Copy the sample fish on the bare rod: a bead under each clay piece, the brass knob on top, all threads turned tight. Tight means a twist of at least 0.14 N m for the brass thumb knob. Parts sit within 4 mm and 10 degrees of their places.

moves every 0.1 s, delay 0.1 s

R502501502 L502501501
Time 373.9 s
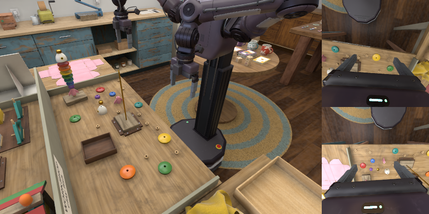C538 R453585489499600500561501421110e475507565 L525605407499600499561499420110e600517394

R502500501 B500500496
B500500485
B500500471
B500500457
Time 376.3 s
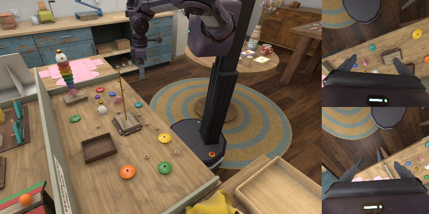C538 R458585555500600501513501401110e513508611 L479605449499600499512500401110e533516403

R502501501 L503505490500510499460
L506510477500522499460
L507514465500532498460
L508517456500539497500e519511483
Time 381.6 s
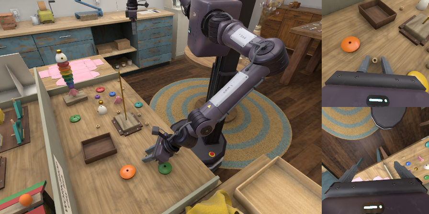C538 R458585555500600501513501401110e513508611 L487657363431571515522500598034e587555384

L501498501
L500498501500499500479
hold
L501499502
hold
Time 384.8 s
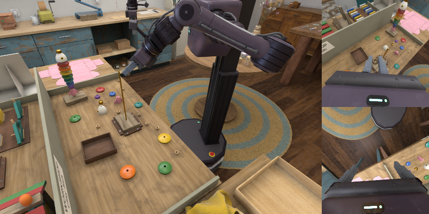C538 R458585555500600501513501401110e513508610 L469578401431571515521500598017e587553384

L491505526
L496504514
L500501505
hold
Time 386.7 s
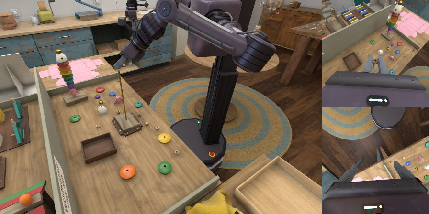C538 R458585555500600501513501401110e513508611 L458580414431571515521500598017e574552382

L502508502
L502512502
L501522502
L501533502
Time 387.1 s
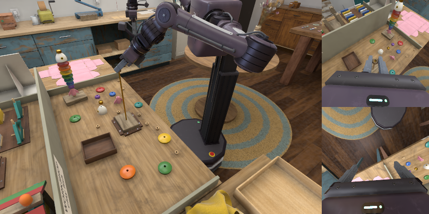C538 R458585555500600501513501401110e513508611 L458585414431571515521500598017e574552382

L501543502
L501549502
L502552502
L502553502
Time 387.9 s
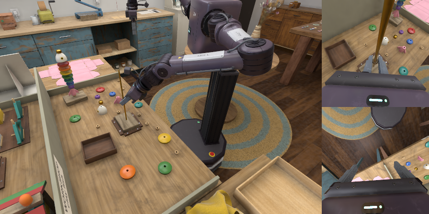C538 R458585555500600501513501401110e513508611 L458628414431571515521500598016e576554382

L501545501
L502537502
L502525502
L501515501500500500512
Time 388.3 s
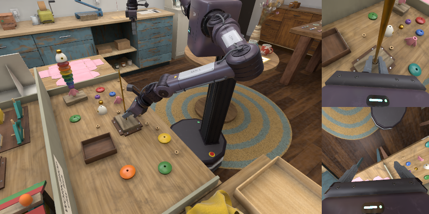C538 R458585555500600501513501401110e513508611 L458647414431571515521500598016e569559382

L501507501
L501502502
hold
hold
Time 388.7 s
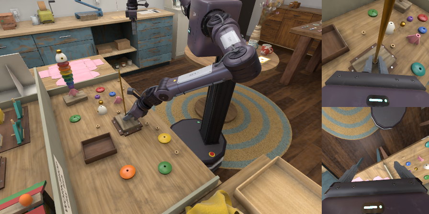C538 R458585555500600501513501401110e513508611 L458650414431571515521500598017e568560382

hold
hold
hold
L512496499
L524490497500500500506
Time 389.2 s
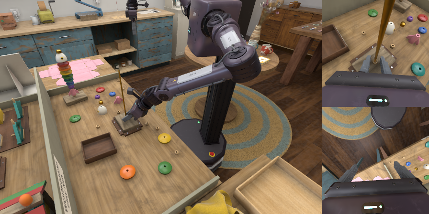C538 R458585555500600501513501401110e513508611 L459649414431571515521500598028e568560382

L535484498500501501500
L537481504500503501500
L519484522500506500500
L495488540500508500500
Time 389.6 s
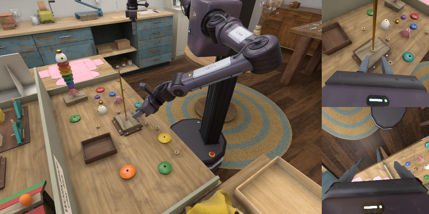C538 R458585555500600501513501401110e513508611 L473642415431571517524500597034e581553382

L480492548500509500500
L477494549499510499500
L478493548499510500500e460514500
L478493548500509500500e457510503
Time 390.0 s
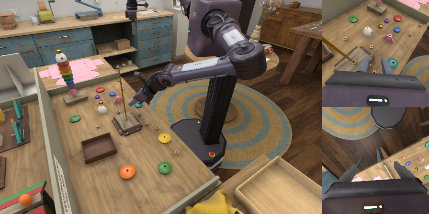C538 R458585555500600501513501401110e513508610 L464638435435571526538500593034e572557382

L474497544500507500500
L470504541500506500500
L464510534
L463514527
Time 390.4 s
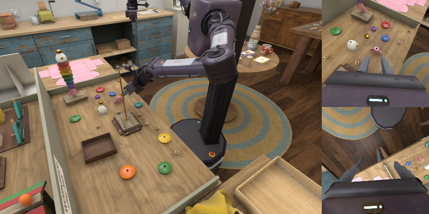C538 R458585555500600501513501401110e513508611 L451638453438571533547500588034e552562384

L470513520
L480509513
L491504507
hold
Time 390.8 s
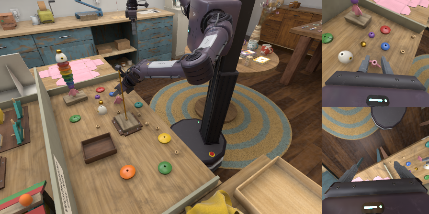C538 R458585555500600501513501401110e513508611 L439643460438571533547500588034e536568390

hold
hold
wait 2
L501501500
hold
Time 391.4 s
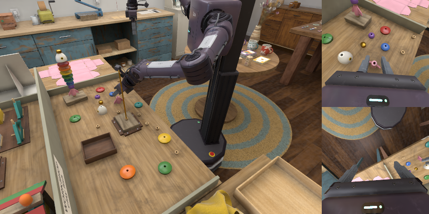C538 R458585555500600501513501401110e513508611 L439643460438571533547500588034e535568391

hold
hold
L501506501500501500500
L501512501
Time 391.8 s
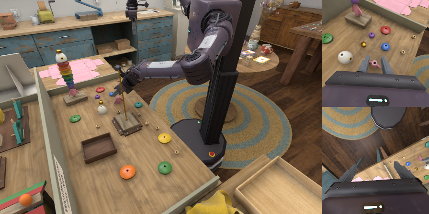C538 R458585555500600501513501401110e513508611 L439644460438571533547500588034e536568391

L501513501
L501509502
L501505501
hold
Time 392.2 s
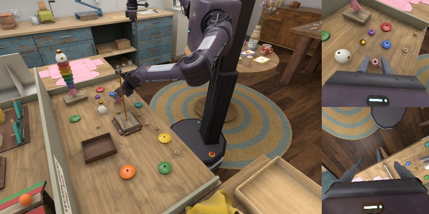C538 R458585555500600501513501401110e513508611 L439648460438571534548500588034e535570391

hold
L501500501500500500478
hold
hold
hold
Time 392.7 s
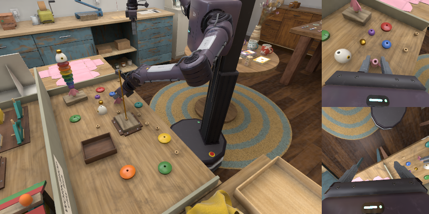C538 R458585555500600501513501401110e513508611 L439649460438571534548500588023e535570391

hold
hold
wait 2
L501489502
L501475502
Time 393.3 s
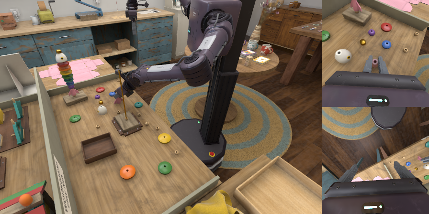C538 R458585555500600501513501401110e513508611 L439648460438571534548500588017e535570391

L501460500
L503453499
L503449495e510479492
L505450490500499500500e513479492
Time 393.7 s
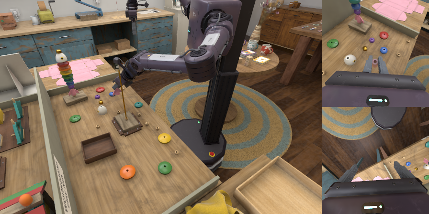C538 R458585555500600501513501401110e513508611 L439630459438571534548500588017e538564389

L507452485500498500500
L509454480500498500500
L511456477500498500500
L511457476500498499500
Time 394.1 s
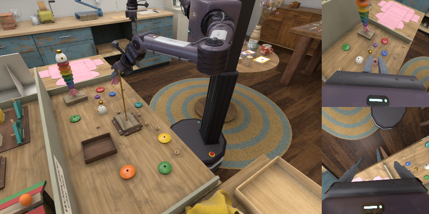C538 R458585555500600501513501401110e513508611 L442609451437570532545500589016e545556385

L511457476500498499500
L511456475500498500500
L511456475500498500500
L512457475500498500500
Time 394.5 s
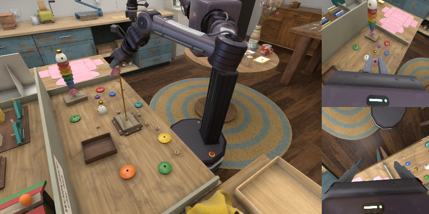C538 R458585555500600501513501401110e513508611 L447590439436571530542500591016e554552383

L512458474499497500500
L512461473
L514474469500499500500
L515488466500499500500
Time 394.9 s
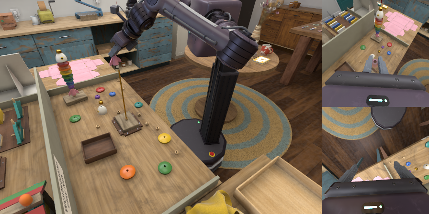C538 R458585555500600501513501401110e513508611 L453572426435571528540500592016e561549382

L514499470500499500500
L510505479
L505505490
hold
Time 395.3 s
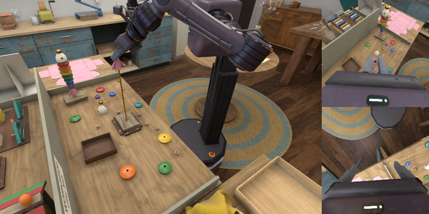C538 R458585555500600501513501401110e513508611 L458572414435571527538500592016e570550381

L501500503
hold
hold
hold
hold
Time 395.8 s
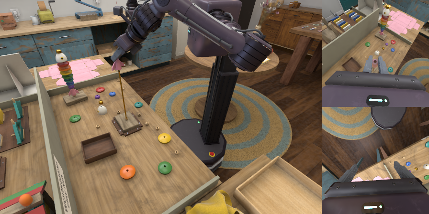C538 R458585555500600501513501401110e513508611 L458572414435571527538500592016e570551381

L501499503
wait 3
L502502502
L502505502
L502508502
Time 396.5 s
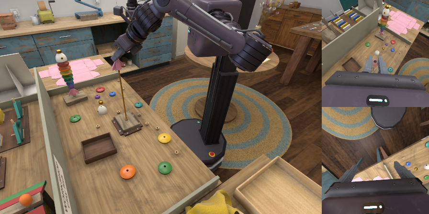C538 R458585555500600501513501401110e513508611 L458572414435571527539500592016e570551381

L501512502
L501521502500499500500
L501528502500497500500
L501529501500491500500
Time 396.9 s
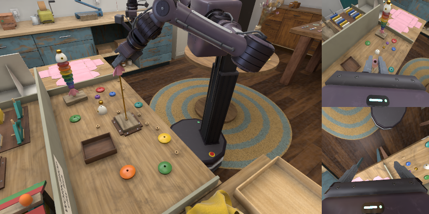C538 R458585555500600501513501401110e513508611 L458580414435571526537500593017e573551381

L501526501500485500500
L501524501500482500500
L501524501500482500500
L501524501500482500500
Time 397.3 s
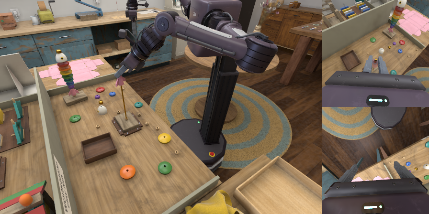C538 R458585555500600501513501401110e513508611 L458591414430571511516500599016e575552382

L501524501500482500500
L501524501500482500500
L501524501500482500500
L501523501499482500500
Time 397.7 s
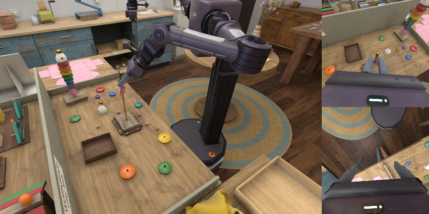C538 R458585555500600501513501401110e513508611 L458602413430571492488499599016e571553381

L502524501499482500500e476502501
L502524501500481500500e472499502
L501523501500481500500e468502504
L502524502500482499500
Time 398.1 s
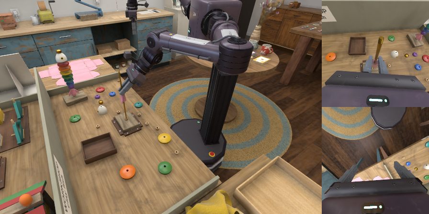C538 R458585555500600501513501401110e513508611 L458613413435570473461500592016e560554382

L502525502500482499500
R501501502 L502524502500481500500
L503524503500481500500e463506515
L503523503501482500500e465495517
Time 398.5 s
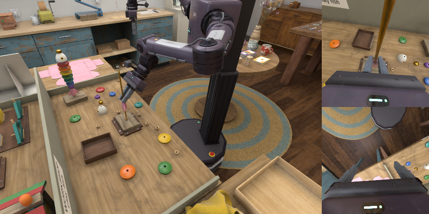C538 R458585555500600501513501401110e513508611 L458624412445571456438500578016e542557386

L502523504501483500500e463481521
L502520502500485500500e467480521
L503517500499488500500e477489517
L504516499499492499500e489497510
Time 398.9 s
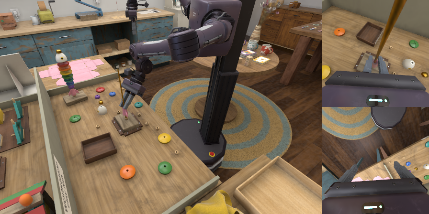C538 R458585555500600501513501401110e513508611 L458633413456571445421499561016e523551397

L503513500500497499512e496500502
L502508501
L502504503
L502500503500500500500
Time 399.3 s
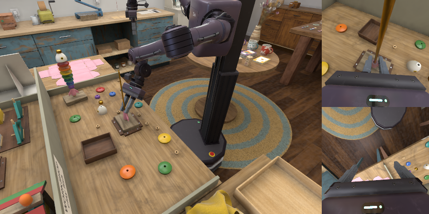C538 R458585555500600501513501401110e513508610 L458638412459571442418500558026e519550401

L502500503
hold
hold
L508496512e497492503
L516491523500500500506e490479512
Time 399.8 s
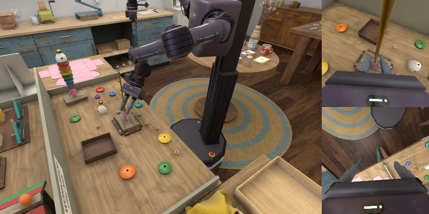C538 R458585555500600501513501401110e513508611 L458638412459571442418500558028e519550401

L523485532500503500500e488465519
L527483531499506499500e491462521
L521489516499510499500e508476499
L511498500500515499500e530493469
